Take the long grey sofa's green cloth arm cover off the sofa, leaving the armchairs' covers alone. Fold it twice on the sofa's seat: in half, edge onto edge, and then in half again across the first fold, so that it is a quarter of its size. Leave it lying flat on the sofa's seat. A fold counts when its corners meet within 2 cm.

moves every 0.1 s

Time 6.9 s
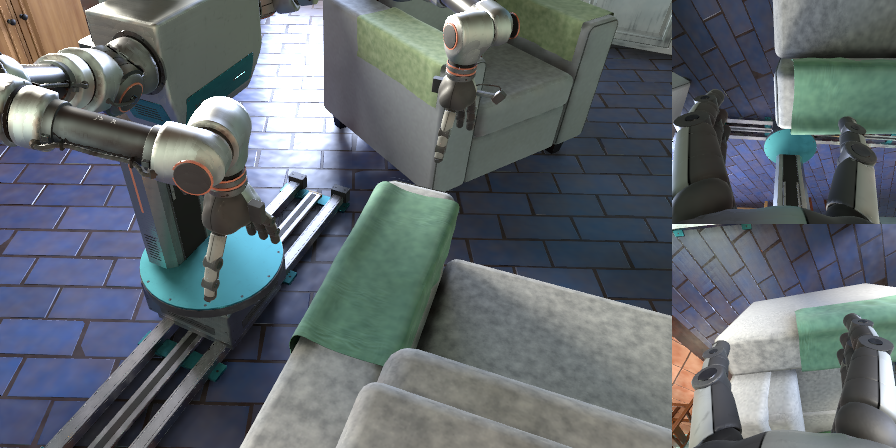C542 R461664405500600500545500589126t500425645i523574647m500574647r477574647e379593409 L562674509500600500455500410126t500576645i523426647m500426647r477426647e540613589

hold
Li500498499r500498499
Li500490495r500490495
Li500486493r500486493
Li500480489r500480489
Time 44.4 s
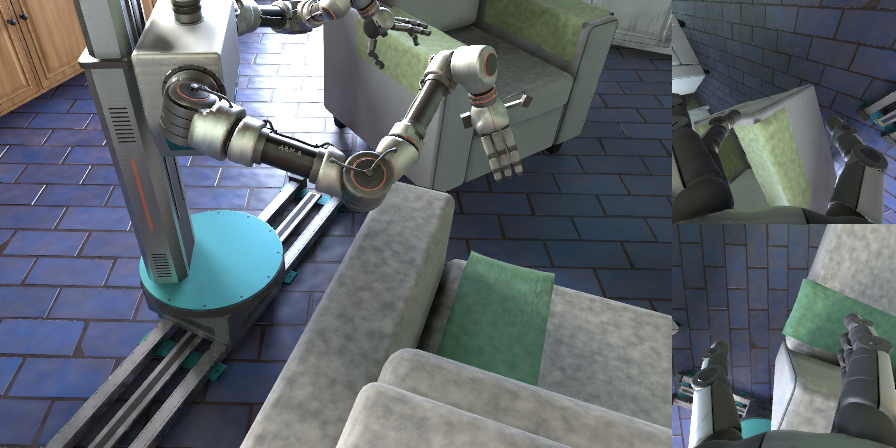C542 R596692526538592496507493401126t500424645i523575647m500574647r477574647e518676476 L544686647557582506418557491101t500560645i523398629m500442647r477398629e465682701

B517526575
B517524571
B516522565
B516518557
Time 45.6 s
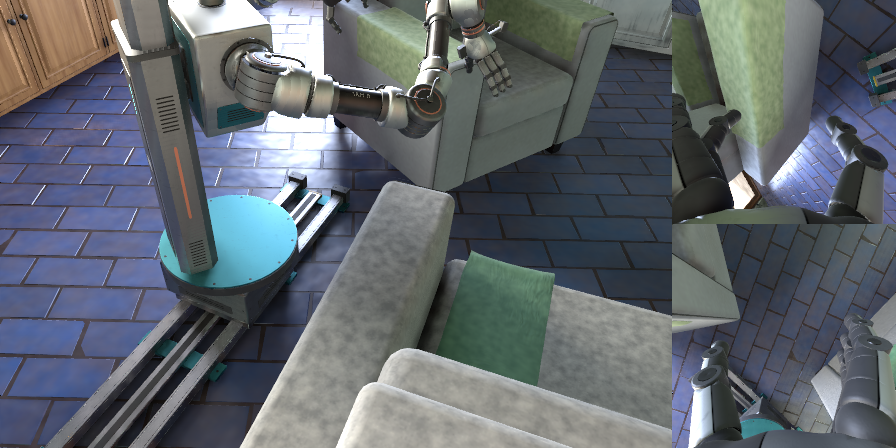C542 R605691614537592510542493409126t500424645i523575647m500574647r477574647e549676540 L514686709551582526427557463101t500560645i523398629m500442647r477398629e421682731

hold
hold
hold
hold
R501504498499501501500
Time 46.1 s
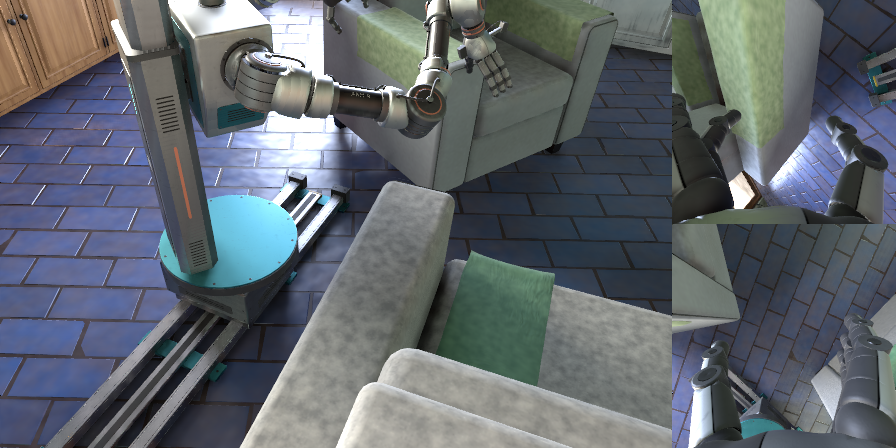C542 R605691614537592510542493409126t500424645i523575647m500574647r477574647e549676540 L514686709551582526427557463101t500560645i523398629m500442647r477398629e421682731

R504516493497503502500e501499496
R508535483494505505500e501501490
R512553468490509508500e502500486
R514569452487514510500e502500481
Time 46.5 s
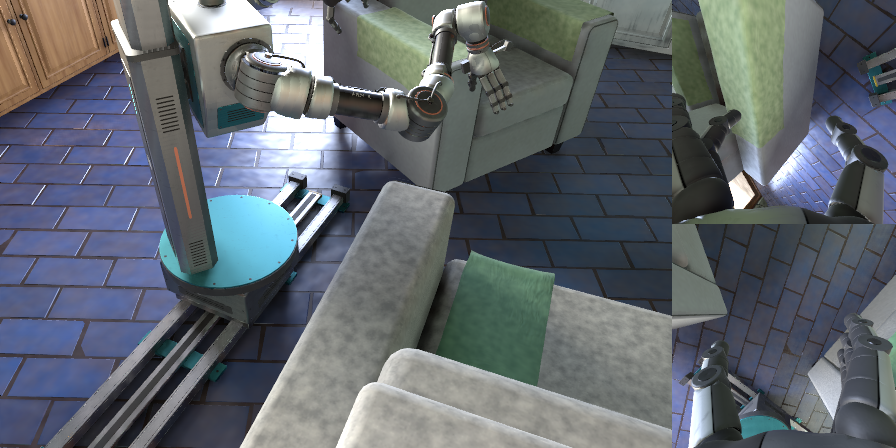C542 R608706606530595498535487407126t500424645i523575647m500574647r477574647e550676536 L514686709551582526427557463101t500560645i523398629m500442647r477398629e421682732

R515578433485519511500e501500476
R515580413484523511500e501501473
R512576396483526509500e500500470
R508567385483527507500e499500469
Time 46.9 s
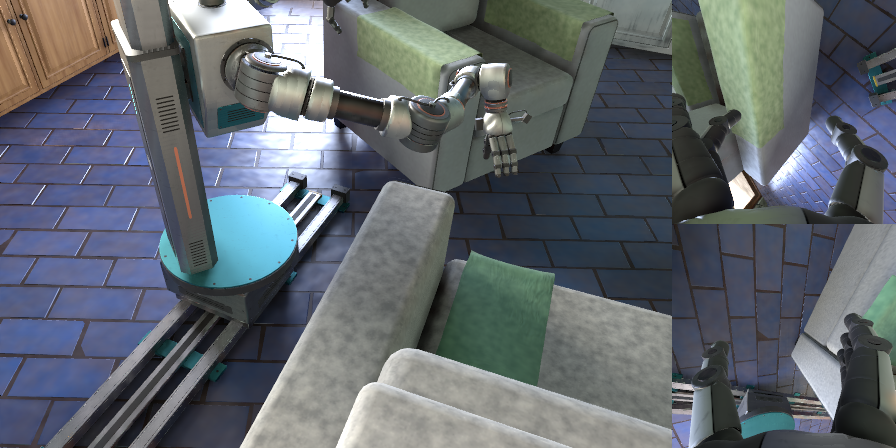C542 R613740569509594468507467406126t500424645i523575647m500574647r477574647e550676525 L514686709551582526427557463101t500560645i523398629m500442647r477398629e421682732

R503553381483527504500e498500470
R499539386484526501500e497499472
R496525398487523499500e498499474
R494514418489519499500e496499481
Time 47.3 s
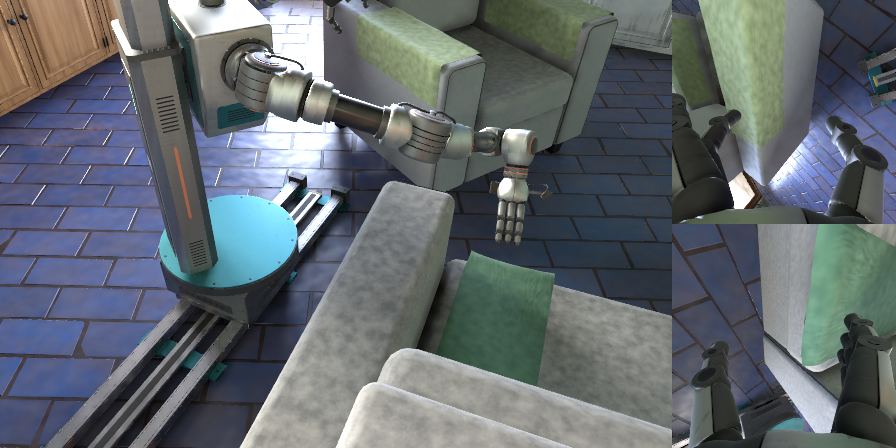C542 R613759520489585448474447419126t500424645i523575647m500574647r477574647e549676513 L514686709551582526427557463101t500560645i523398629m500442647r477398629e421682732

R494507443492513499500e498499488
R497503470496506499500e499499493
R499501491498502499500
R500500499
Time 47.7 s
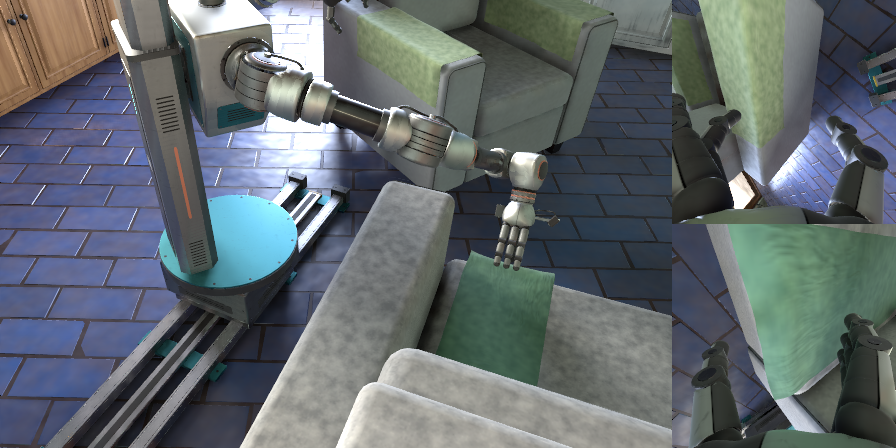C542 R611760503483581444463442428126t500424645i523575647m500574647r477574647e548676509 L514686709551582526427557463101t500560645i523398629m500442647r477398629e421682731

hold
hold
R499501499t500502501i500499500m500499500r500499500
R498503496t500507503i500496501m500496501r500496501
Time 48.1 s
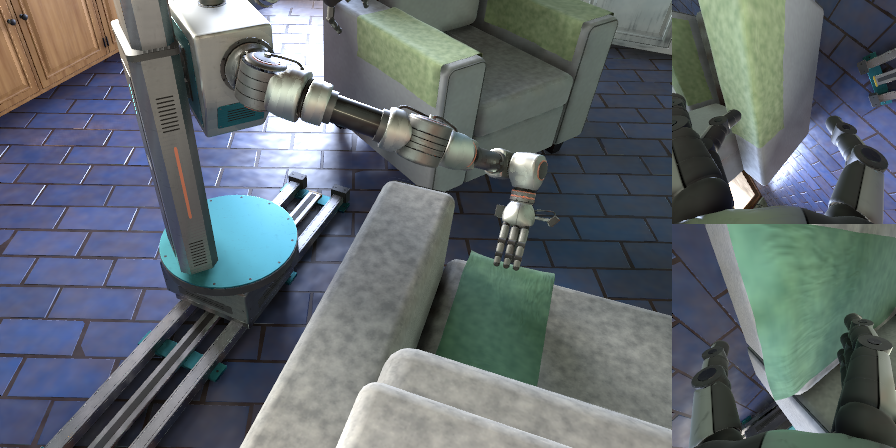C542 R611761503483580443463441428126t500424645i523575647m500574647r477574647e548676509 L514686709551582526427557463101t500560645i523398629m500442647r477398629e421682731

R497506492t500505500i500495500m500495500r500495500
R495508490t500508503i500496501m500496501r500496501
R495508488t500498498i500500499m500500499r500500499
R495507487501499500500t500501498i500497499m500497499r500497499
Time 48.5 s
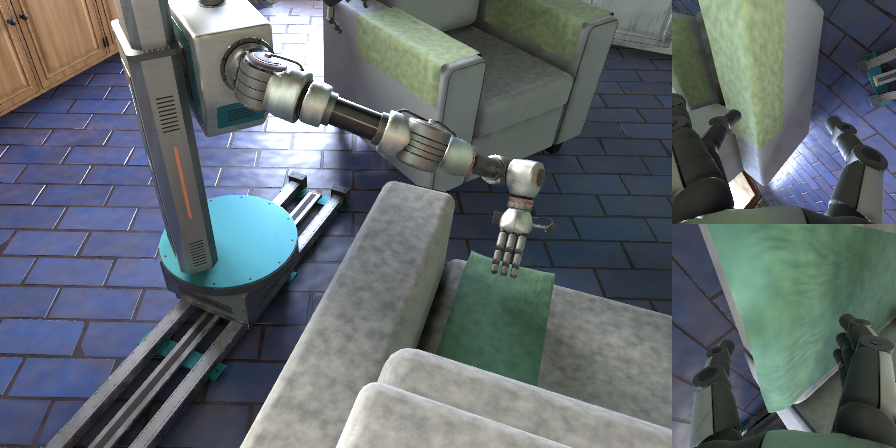C542 R609764499483580443463441428122t500430647i523570647m500569648r477569648e547677506 L514686709551582526427557463101t500560645i523398629m500442647r477398629e421682731

R494505487
R494504488t500505499i500494500m500495500r500495500
R495502489i500495500m500496500r500496500
R496501491t500506500i500495500m500496500r500496500
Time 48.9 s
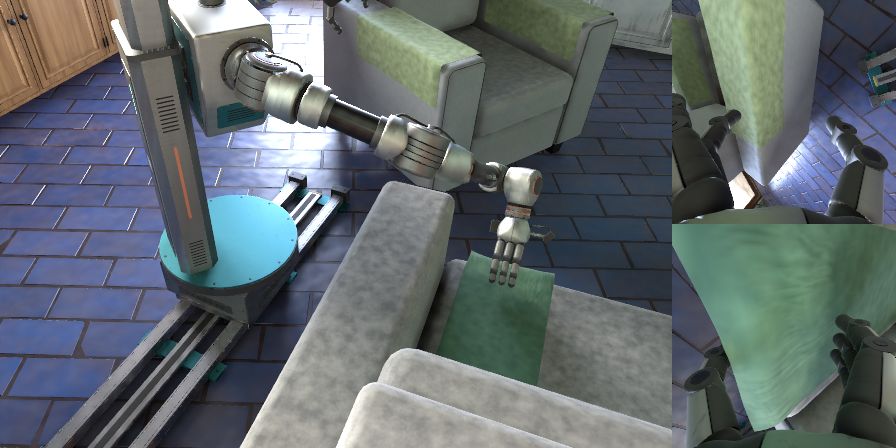C542 R607765493484581443464442427114t500433645i523564647m500565647r477565647e546677500 L514686709551582526427557463101t500560645i523398629m500442647r477398629e421682731

R498500494t500508500i500496500m500496500r500496500
R499500498t500505500i500496500m500496500r500496500
R500499501t500504500i500496500m500496500r500496500
R501498502t500496500i500495500m500494500r500494500
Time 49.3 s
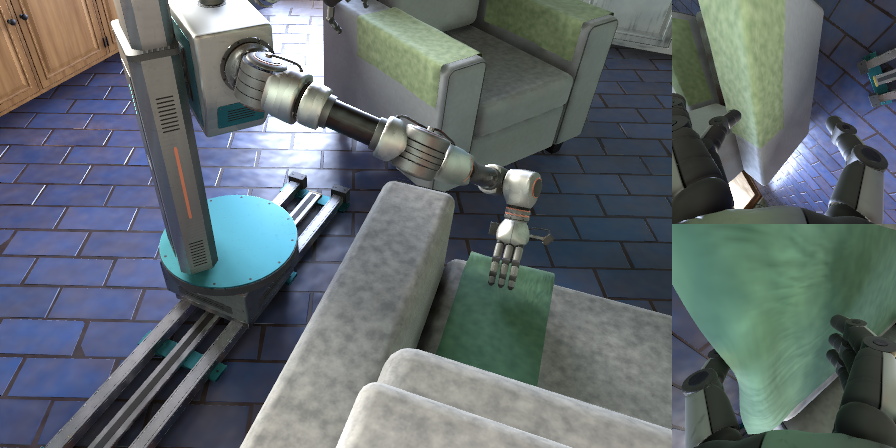C542 R606765492484581444464442427105t500438645i523559647m500560647r477560647e545677498 L514686709551582526427557463101t500560645i523398629m500442647r477398629e421682731

R502497503i500495500m500496500r500496500
R502498503i500495500m500494500r500494500
R501498503i500495500
R501498503i500495500m500493500r500493500
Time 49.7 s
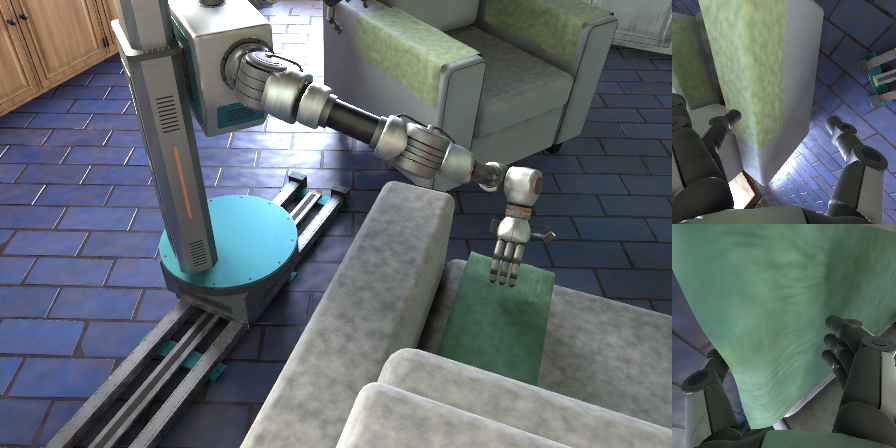C542 R607764493484581444463442427103t500434645i523554647m500554647r477554647e545676499 L514686709551582526427557463101t500560645i523398629m500442647r477398629e421682731

R501498503i500495500m500496500r500496500
R501499503i500495500m500494500r500494500
R501498503i500495500
R501498503i500495500m500493500r500493500
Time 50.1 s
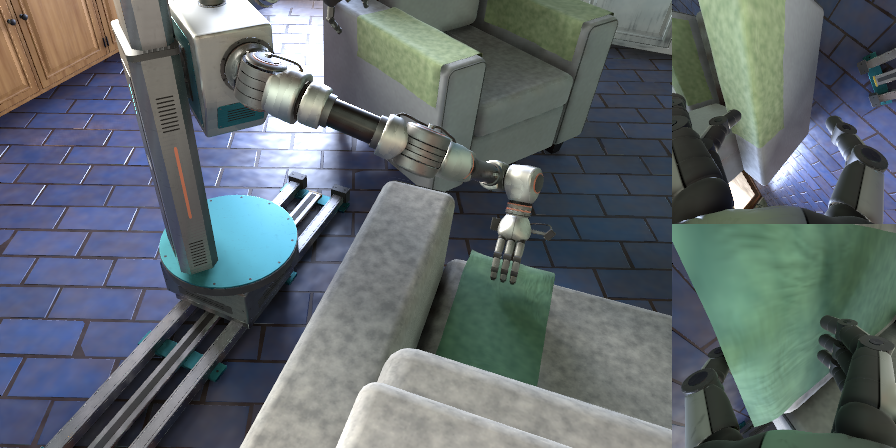C542 R607764495484581444464442427097t500433645i523548647m500548647r477548647e546676500 L514686709551582526427557463101t500560645i523398629m500442647r477398629e421682731

R501498503i500495500m500495500r500495500
R501498503i500495500m500495500r500495500
R502498503i500495500m500495500r500495500
R502498503i500495500m500495500r500495500
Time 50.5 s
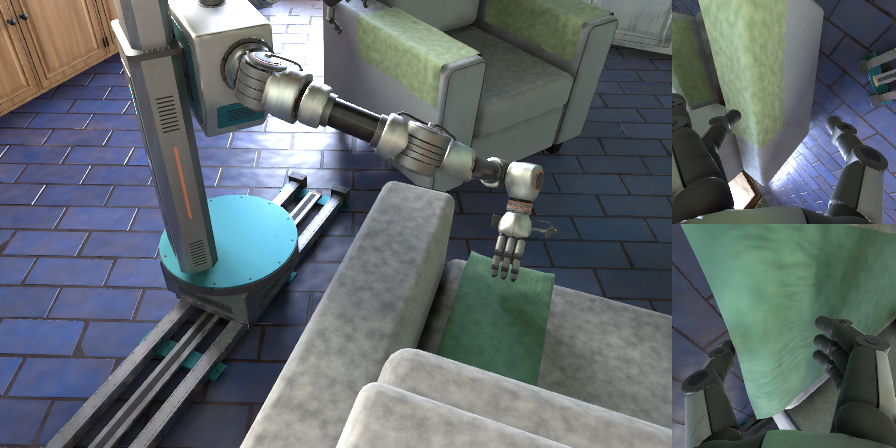C542 R608763496484581444464442427092t500433645i523543647m500543647r477543647e546676501 L514686709551582526427557463101t500560645i523398629m500442647r477398629e421682731

R501498503i500495500m500495500r500495500
R501498503i500495500m500495500r500495500
R502499503i500495500m500495500r500495500
R502499503i500495500m500495500r500495500
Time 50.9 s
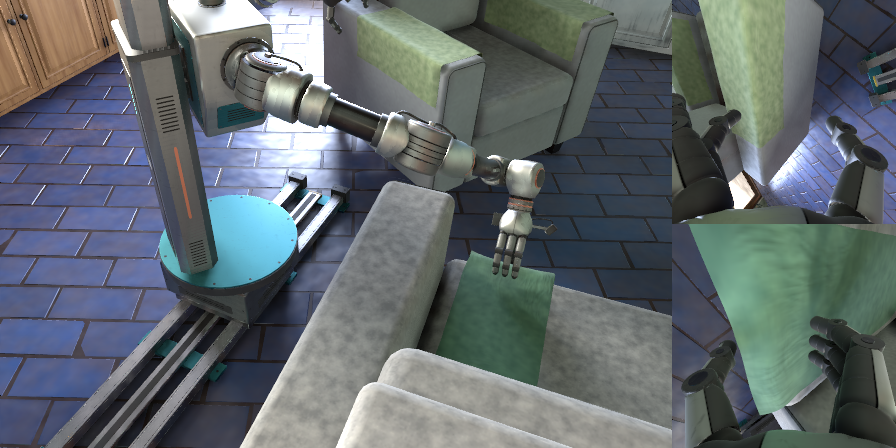C542 R609762497484581444463442427086t500433645i523537647m500537647r477537647e546676502 L514686709551582526427557463101t500560645i523398629m500442647r477398629e421682731

R501498503i500495500m500495500r500495500
R501498503i500493500m500495500r500495500
R501498503i500495500m500495500r500495500
R501498502i500495500m500495500r500495500
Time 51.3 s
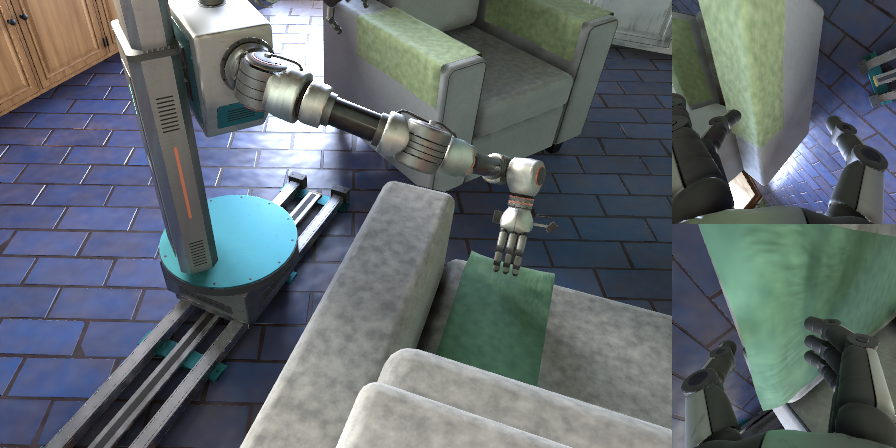C542 R609761499484581444463442427081t500433645i523531647m500531647r477531647e547676503 L514686709551582526427557463101t500560645i523398629m500442647r477398629e421682731

R501498502i500495500m500495500r500495500
R501498503i500495500m500494500r500494500
R501498503i500495500m500494500r500494500
R501498503i500493500m500492500r500492500
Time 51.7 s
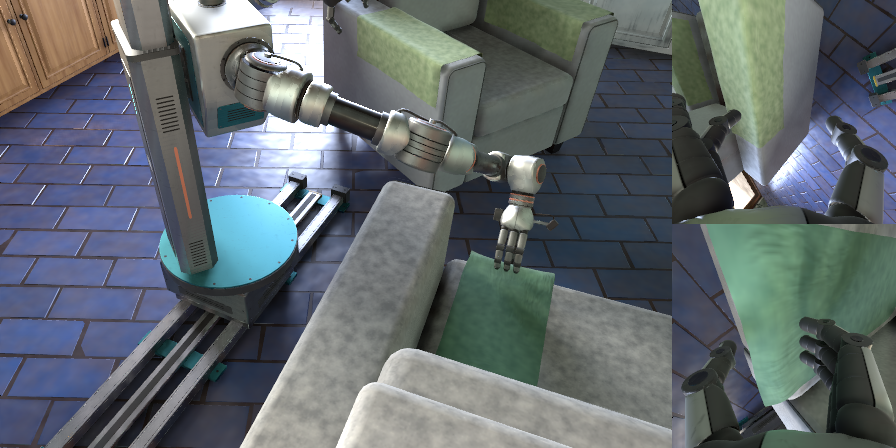C542 R610760500484581444463442427075t500433645i523525647m500525647r477525647e547676504 L514686709551582526427557463101t500560645i523398629m500442647r477398629e421682731

R501498503i500495500
R501499503i500493500m500494500r500494500
R501499502m500494500r500494500
R501499502i500495500m500494500r500494500
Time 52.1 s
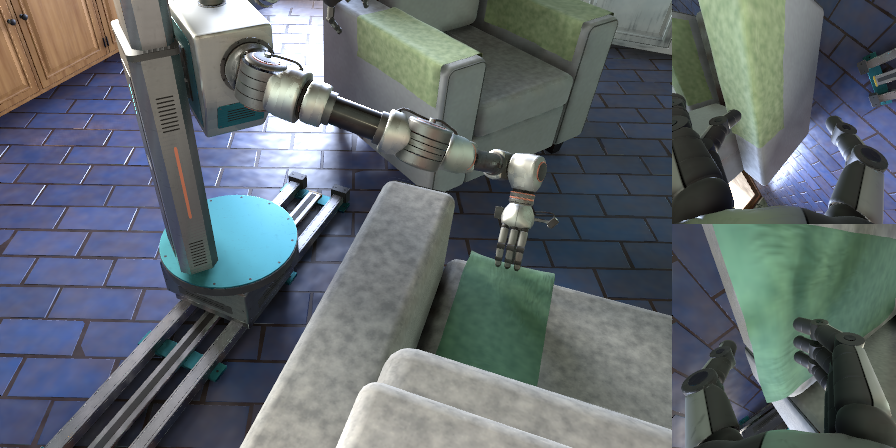C542 R610760501484581444463442427068t500433645i523519647m500519647r477519647e547675505 L514686709551582526427557463101t500560645i523398629m500442647r477398629e421682731

R501499502i500495500m500494500r500494500
R501499502i500495500m500494500r500494500
R501499501i500495500m500495500r500495500
Rt500503501i500497500m500499500r500499500
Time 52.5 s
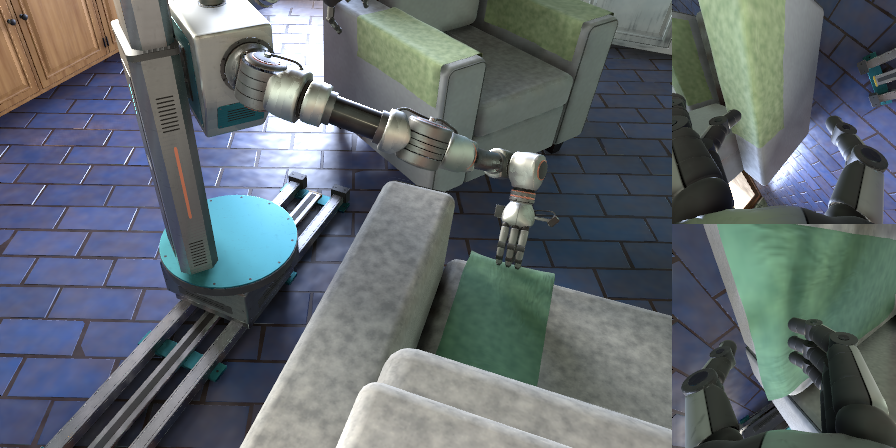C542 R610759502484581444464442427061t500433645i523513647m500511647r477511647e548675505 L514686709551582526427557463101t500560645i523398629m500442647r477398629e421682731

Rt500522501i500495498m500495498r500495498
Rt500512500i500498500m500497500r500497500
Rt500513499i500495500m500495500r500495500
R500500501t500507499m500496501r500496501
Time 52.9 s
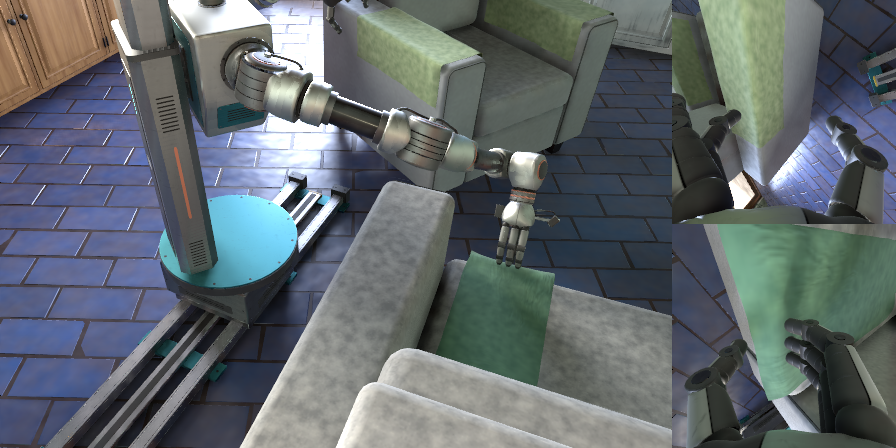C542 R610759502484581444464442427044t500447646i523510646m500508647r477508647e548675505 L514686709551582526427557463101t500560645i523398629m500442647r477398629e421682731

Rt500508499i500495500m500496500r500496500
Rt500507500i500496500
Rt500506500
Rt500505500
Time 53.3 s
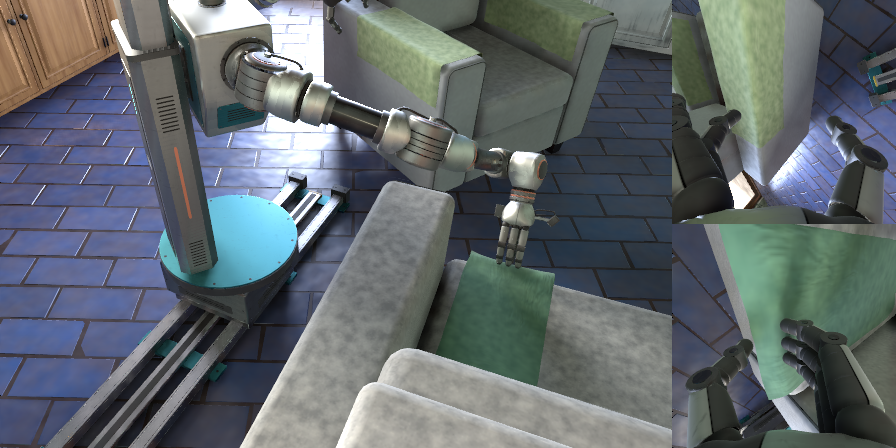C542 R611759502484581444464442427033t500454645i523505647m500504647r477504647e548675506 L514686709551582526427557463101t500560645i523398629m500442647r477398629e421682731

Rt500505500
Rt500505500
Rt500505500
Rt500505500
Rt500505500
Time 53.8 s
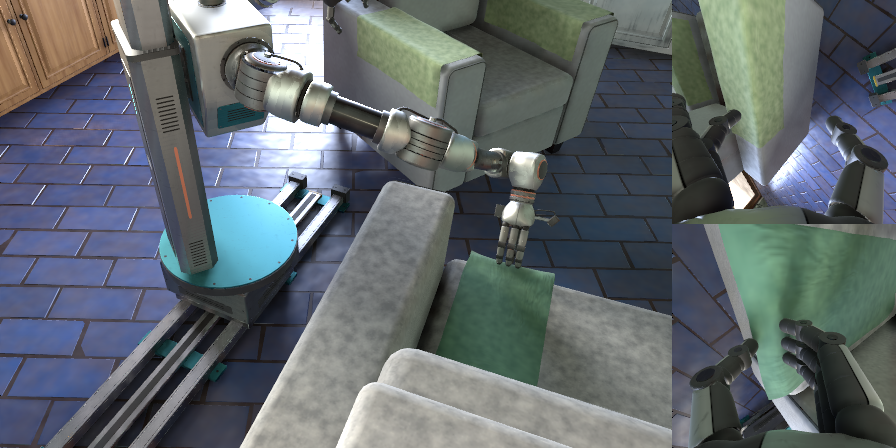C542 R610759502484581444464442427026t500461645i523504647m500504647r477504647e548675506 L514686709551582526427557463101t500560645i523398629m500442647r477398629e421682731

Rt500505500
Rt500505500
Rt500505500
Rt500505500
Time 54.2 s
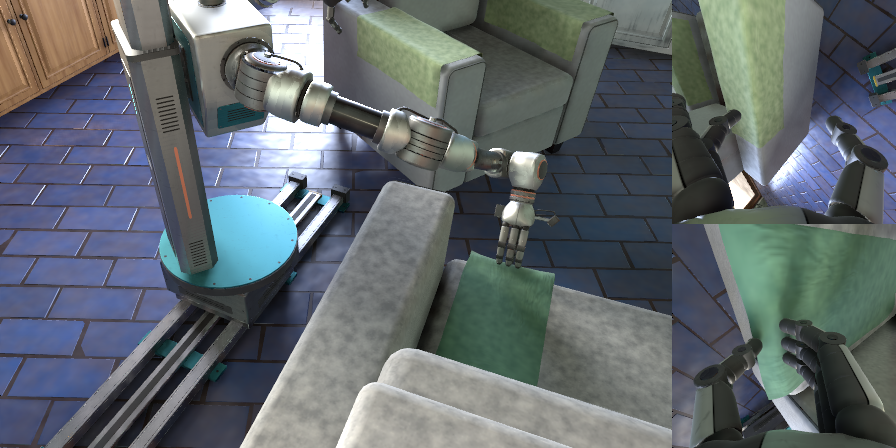C542 R611759502484581444464442427021t500466645i523504647m500504647r477504647e548675506 L514686709551582526427557463101t500560645i523398629m500442647r477398629e421682731

Rt500505500i500498500m500498500r500498500
Rt500505500i500496500m500496500r500496500
Rt500505500
Rt500505500
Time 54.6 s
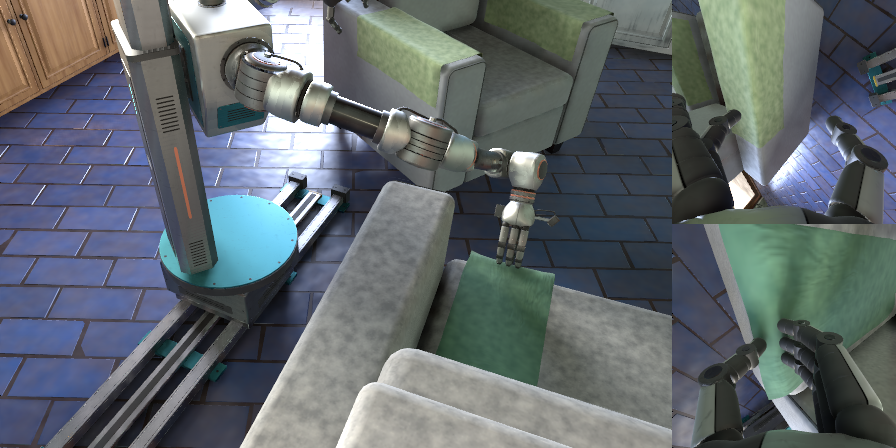C542 R610759502484581444464442427015t500470645i523502647m500502647r477502647e548675506 L514686709551582526427557463101t500560645i523398629m500442647r477398629e421682731

Rt500506500
Rt500506500
Rt500506500
Rt500506500
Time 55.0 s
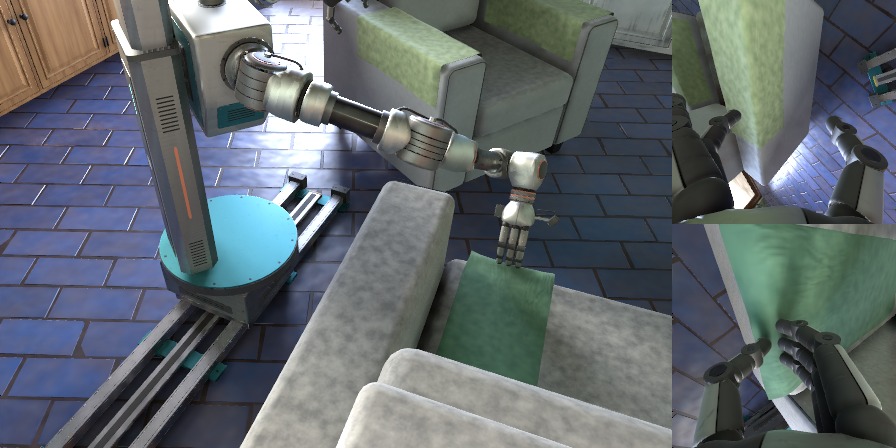C542 R611759502484581444464442427006t500477645i523500647m500500647r477500647e548675506 L514686709551582526427557463101t500560645i523398629m500442647r477398629e421682731

Rt500506500
Rt500506500
Rt500506500
Rt500506500
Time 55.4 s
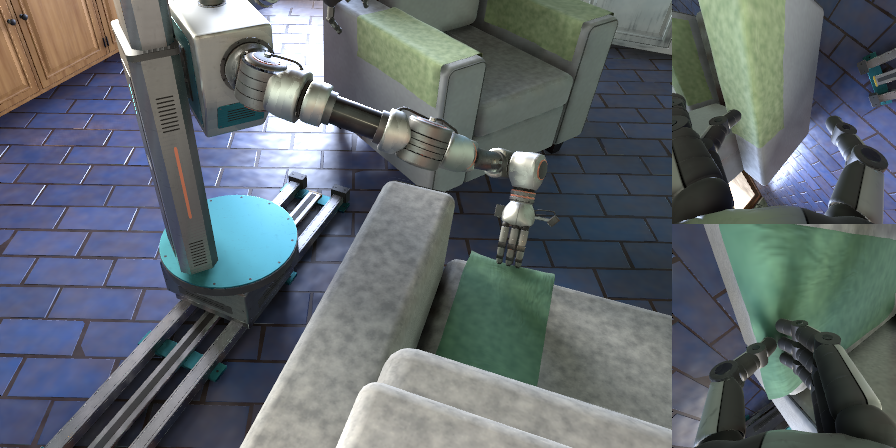C542 R611759502484581444464442427000t500483645i523500647m500500647r477500647e548675506 L514686709551582526427557463101t500560645i523398629m500442647r477398629e421682731

Rt500506500
Rt500506500
Rt500506500
Rt500507499
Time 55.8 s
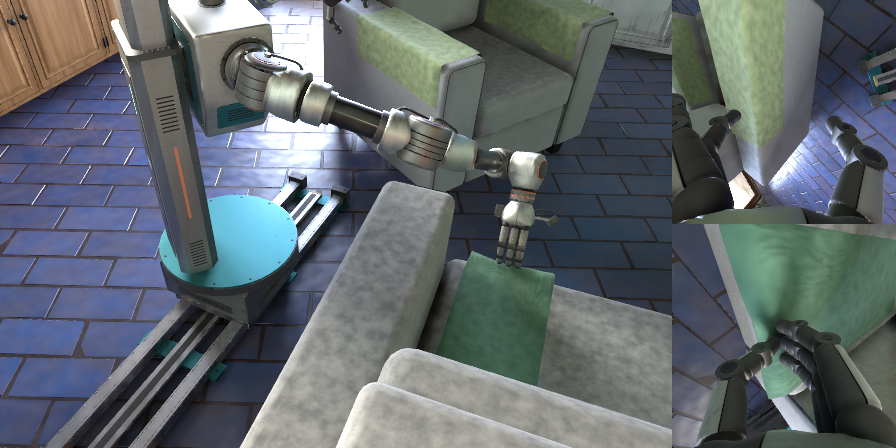C542 R611759502484581444464442427000t500487646i523500647m500502647r477500647e548675506 L514686709551582526427557463101t500560645i523398629m500442647r477398629e421682731

Rt500507499
Rt500508499
Rt500508499
Rt500508499
R500500499t500509496i500497499m500493497r500497499
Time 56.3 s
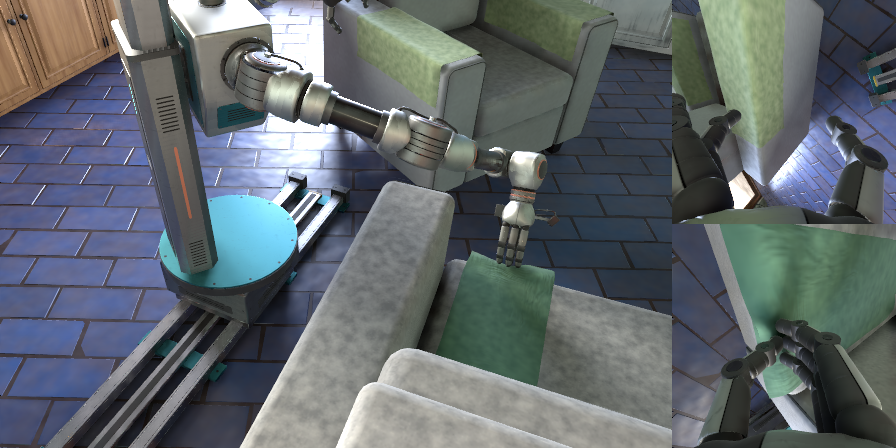C542 R611759502484581444464442427000t500491647i523500647m500505649r477500647e548675506 L514686709551582526427557463101t500560645i523398629m500442647r477398629e421682731

Rt500519490i500491496m500486494r500492496
Rt500529481i500486492m500480490r500486492
Rt500532477i500486491m500477488r500485491
Rt500529479i500491494
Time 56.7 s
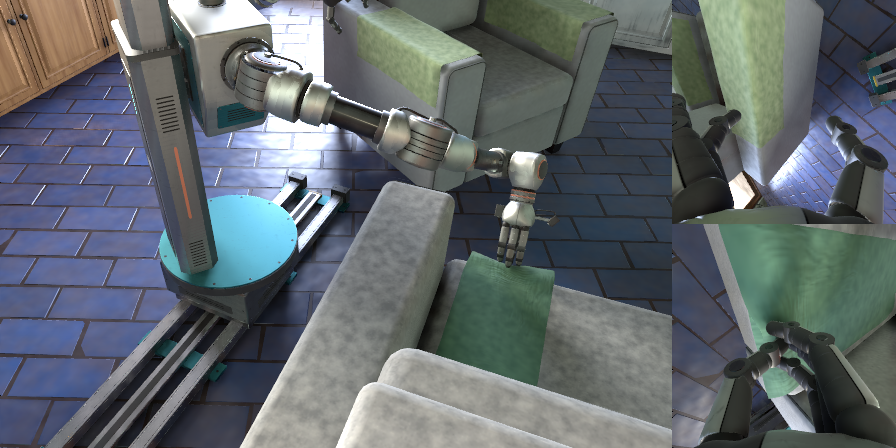C542 R611759502483581444463442427000t500498643i523488640m500508650r477489640e548675506 L514686709551582526427557463101t500560645i523398629m500442647r477398629e421682731

Rt500526482i500496498r500496498
Rt500521485i500499500
Ri500500501m500472486r500501501
hold
